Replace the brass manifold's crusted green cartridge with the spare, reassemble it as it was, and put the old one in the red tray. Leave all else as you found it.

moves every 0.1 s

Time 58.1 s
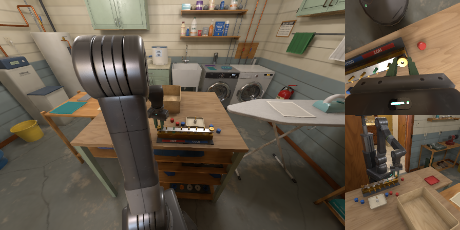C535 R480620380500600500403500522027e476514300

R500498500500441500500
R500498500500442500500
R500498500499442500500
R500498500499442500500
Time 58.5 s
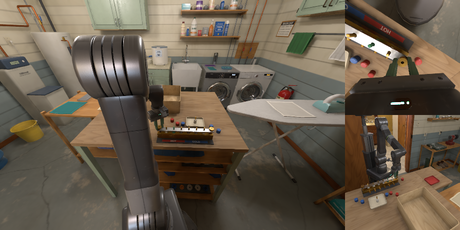C535 R480620380500600500422500438027e476514301

R500497500500441500500
R500497500500441500500
R499497500500442500500
R499497499500442501500
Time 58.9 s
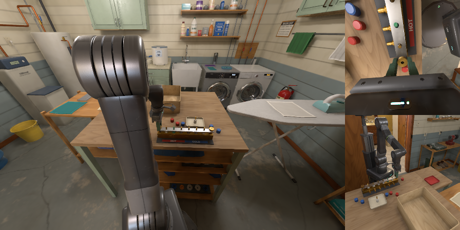C535 R480620380501600500500500400027e476514300

R500497499500441501500
R500497499500441500500
R500496499500442500500
R500496499500442500500
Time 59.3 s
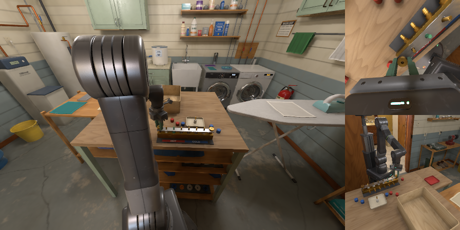C535 R480620380500600500578500438027e476514300

R500496499500442500500
R500496499500457500500
R500496499500481500500
hold
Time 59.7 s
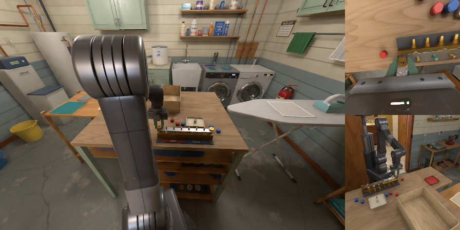C535 R480620380500600500600500494027e476514300

hold
R500499499
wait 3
R500499499500500500510
R500499499500500500508
hold
hold
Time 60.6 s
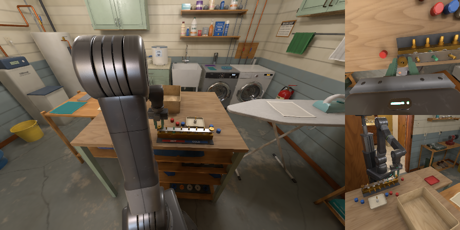C535 R480620380500600500600500494035e476514300

hold
hold
R500500499500503500500
R500500499500522500500
R500500500500545500500
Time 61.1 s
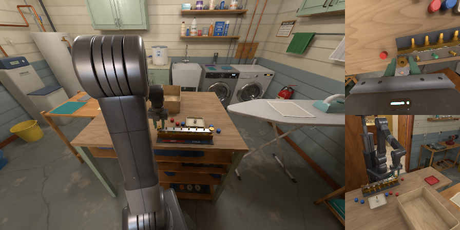C535 R480620380500600500598500480035e476514300

R499500500500556500500
R499500499500558500500
R500499499500558500500
R500499499500559500500
